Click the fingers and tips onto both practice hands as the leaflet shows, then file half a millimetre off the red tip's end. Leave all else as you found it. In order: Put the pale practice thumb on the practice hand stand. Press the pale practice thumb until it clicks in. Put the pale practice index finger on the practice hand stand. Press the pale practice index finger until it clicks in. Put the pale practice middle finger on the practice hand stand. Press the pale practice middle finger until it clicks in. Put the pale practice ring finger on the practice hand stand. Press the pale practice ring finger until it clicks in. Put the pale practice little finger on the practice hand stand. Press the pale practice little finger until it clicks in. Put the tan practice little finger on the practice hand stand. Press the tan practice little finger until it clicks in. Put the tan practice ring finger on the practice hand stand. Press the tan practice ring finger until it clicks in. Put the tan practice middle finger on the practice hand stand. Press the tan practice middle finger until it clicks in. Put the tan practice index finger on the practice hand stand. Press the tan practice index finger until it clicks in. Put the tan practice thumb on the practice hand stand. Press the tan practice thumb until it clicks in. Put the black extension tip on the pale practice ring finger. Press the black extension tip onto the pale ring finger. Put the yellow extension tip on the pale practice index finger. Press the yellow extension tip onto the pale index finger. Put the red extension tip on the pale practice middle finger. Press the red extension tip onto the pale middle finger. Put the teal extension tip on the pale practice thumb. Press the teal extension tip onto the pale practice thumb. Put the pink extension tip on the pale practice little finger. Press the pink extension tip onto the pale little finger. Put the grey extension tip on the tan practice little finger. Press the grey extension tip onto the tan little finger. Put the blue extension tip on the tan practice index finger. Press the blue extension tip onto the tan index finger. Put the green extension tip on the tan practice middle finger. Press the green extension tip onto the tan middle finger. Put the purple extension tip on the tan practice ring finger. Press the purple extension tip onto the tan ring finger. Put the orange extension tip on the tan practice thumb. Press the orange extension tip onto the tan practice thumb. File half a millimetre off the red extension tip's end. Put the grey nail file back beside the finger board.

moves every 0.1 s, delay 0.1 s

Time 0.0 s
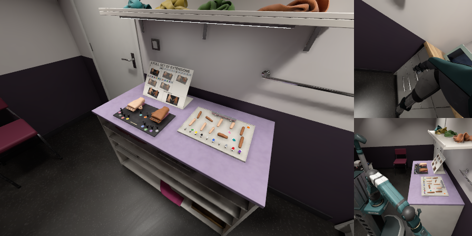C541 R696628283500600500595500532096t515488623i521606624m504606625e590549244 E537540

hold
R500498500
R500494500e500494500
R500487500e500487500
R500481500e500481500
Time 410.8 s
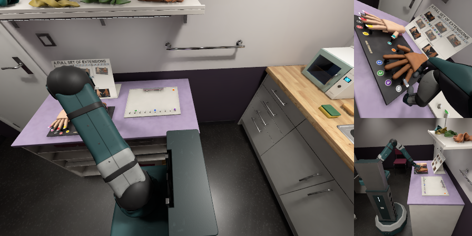C552 R376682388494600496449500586016t517525606i517569608m507543574e428560324 E406552

hold
hold
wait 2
R501503506507498502500
R502505513514496505500
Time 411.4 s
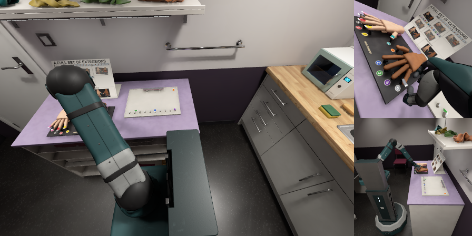C552 R377681389494600497449499586016t517525606i517569608m507543574e429559324 E406552

R503508515517496505500
R503511514516497504500
R502513508510498503500
R500513502
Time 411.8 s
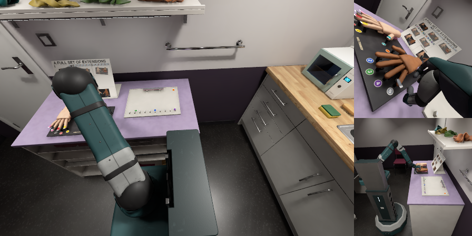C552 R378685395487598517446479581016t517525606i517569608m507543574e428563328 E406552

R500509500
R499504499
R498501499
R497500498500499500500
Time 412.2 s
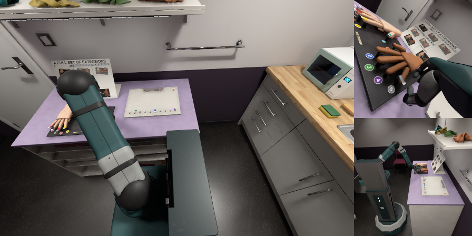C552 R378689395486597520446476580016t517525606i517569608m507543574e427566330 E406552

R497500497
R498499497
R498499497500499500500
R497500497
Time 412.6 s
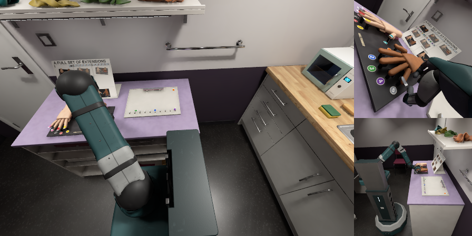C552 R377689394486597520445476580016t517525606i517569608m507543574e426566330 E406552

R497500498
R497500498500499500500
R497500498
R498500498
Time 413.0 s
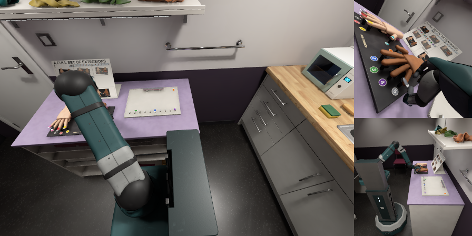C552 R375688393486597520444476579016t517525606i517569608m507543574e425566329 E406552

hold
R499499500
R500496500
R502492501t502500500
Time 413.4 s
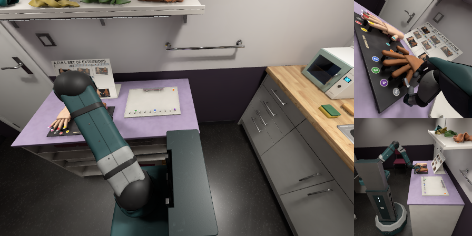C552 R375688393486597520443476579016t516525606i517569608m507543574e425566329 E406552

R502488501
R502487501
R501490501t499500500
Rt499500500
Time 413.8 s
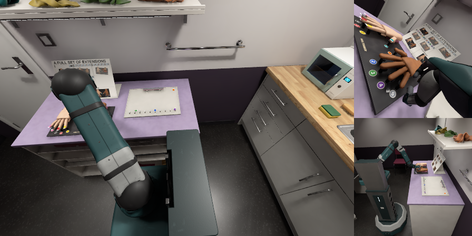C552 R375683393486597520444476579016t518525606i517569608m507543574e427562327 E406552

R500500500
hold
R500500500499500500500
R499500498497500498500
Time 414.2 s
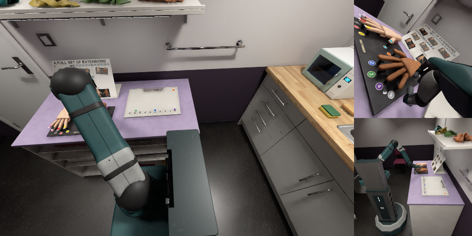C552 R375683393486597519444476579016t517525606i517569608m507543574e427562327 E406552

R498499496495499496500
R498499494491499493500
R497500492488499491500
R497500492489499492500
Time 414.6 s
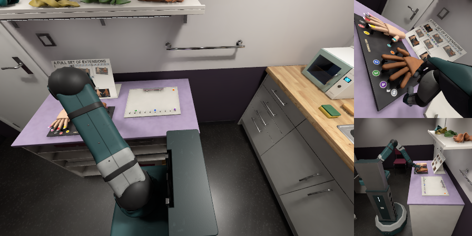C552 R375683390495600507441491580016t517525606i517569608m507543574e427561325 E406552

R498499494493499495500
R499499497496499497500
hold
hold
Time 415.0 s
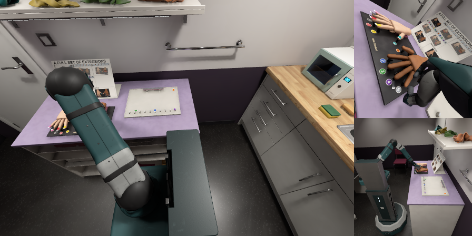C552 R374683388500600500440500580016t517525606i517569608m507543574e427561324 E406552

hold
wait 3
R500493500
R500484499
R500473499
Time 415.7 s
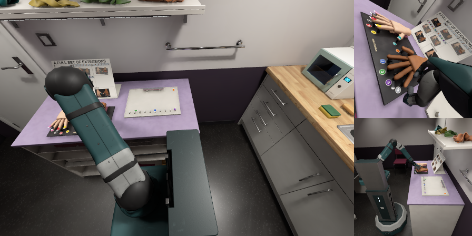C552 R375681388500600500440500580016t517525606i517569608m507543574e427560324 E406552

R500467500
R500471501
R500480500
R500489500
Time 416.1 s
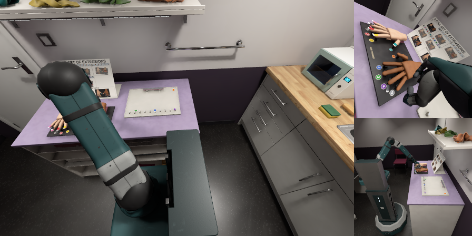C552 R374669388500600500440500580016t517525606i517569608m507543574e431554319 E406552

hold
hold
hold
Rt504502501i500503501m500500501
Rt525515503i499517508m499503518
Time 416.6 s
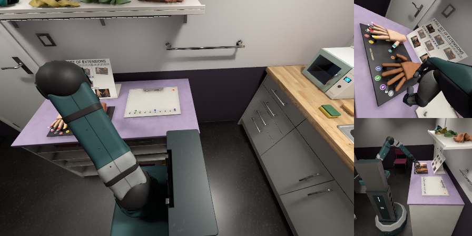C552 R375667388500600500440500580016t517525606i517569608m507543574e432553317 E406552

Rt544533496i501543507m497528545
Rt544550482i506561492m497580544
Rt522557470i509550484m499599513
Rt494550470i508526486m501580481
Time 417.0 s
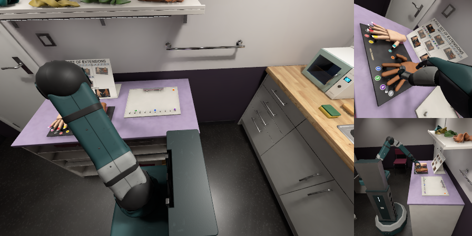C552 R375667388500600500440500580035t570574593i521631607m503616626e432553317 E406552

Rt487530480i505512490
Rt493511491i501502499m501510490
Rt498494505i495480517m499479514
Rt494479513i491446529m499427519
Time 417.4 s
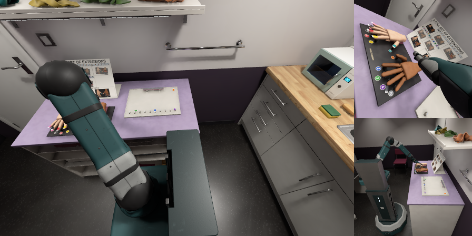C552 R375667388500600500440500580025t559601575i524636605m504646609e432553317 E406552

Rt483465513i492420522m501400485
Rt471457503i497435508m503422454
Rt472462496i500463498m502466454
Rt480475493
